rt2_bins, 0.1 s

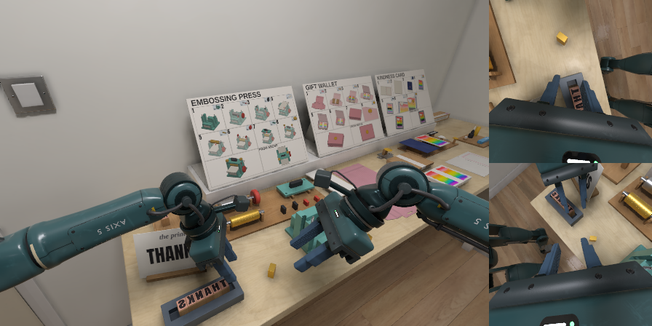R 402 -160 153, 11 63 -77, 98 -17 0, 40. L 450 -33 79, -6 -38 -92, -99 14 0, 40. Base. Camera 119 -13 517, 86 -13 -49, -15 -99 0

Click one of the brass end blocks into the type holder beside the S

0 128 128 128 128 128 128 163 132 118 129 119 129 119 163 128 128 128
